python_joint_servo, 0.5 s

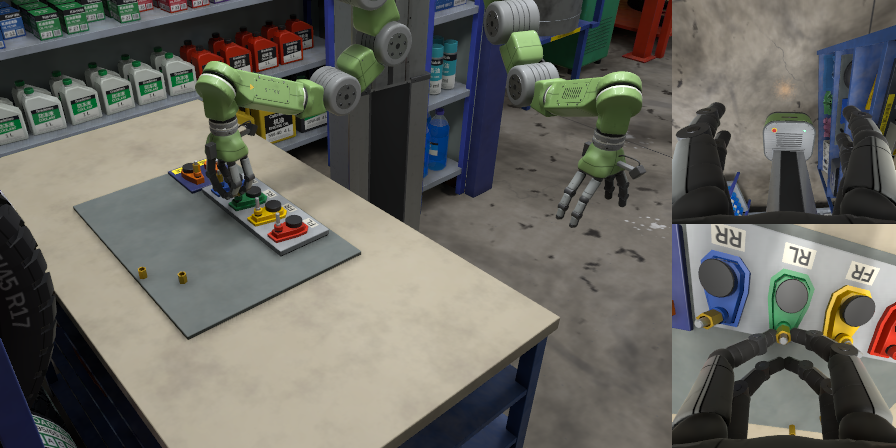R joints 84 -26 73 66 118 151 13, 123 -564 75, 0 0 -100, 93 37 0, 10, tips 18 -13 145, 18 13 146, -18 5 143, -18 -6 143. L joints -15 41 -3 75 118 150 -137, 601 57 76, 0 0 -100, 0 -100 0, 126, tips 18 74 147, 18 -74 147, -18 -74 147, -18 74 147. Torso joints 750. Base. Camera 1335 -1005 826, -72 42 -55, 51 86 -1
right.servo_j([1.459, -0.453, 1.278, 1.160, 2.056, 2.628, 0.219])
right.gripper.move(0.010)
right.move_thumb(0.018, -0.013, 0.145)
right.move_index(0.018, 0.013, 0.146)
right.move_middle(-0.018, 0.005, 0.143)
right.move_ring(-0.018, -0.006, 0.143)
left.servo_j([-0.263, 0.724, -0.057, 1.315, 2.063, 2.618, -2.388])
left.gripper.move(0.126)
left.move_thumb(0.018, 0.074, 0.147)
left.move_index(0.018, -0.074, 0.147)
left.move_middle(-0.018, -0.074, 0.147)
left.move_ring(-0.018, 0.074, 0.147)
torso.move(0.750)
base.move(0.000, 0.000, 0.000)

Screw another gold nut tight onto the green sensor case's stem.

right.servo_j([1.509, -0.471, 1.271, 1.185, 2.051, 2.635, 1.340])
right.gripper.move(0.000)
right.move_thumb(0.018, -0.001, 0.140)
right.move_index(0.018, -0.006, 0.138)
right.move_middle(-0.018, -0.006, 0.137)
right.move_ring(-0.018, 0.005, 0.138)
left.servo_j([-0.263, 0.725, -0.060, 1.313, 2.069, 2.610, -2.381])
torso.move(0.751)
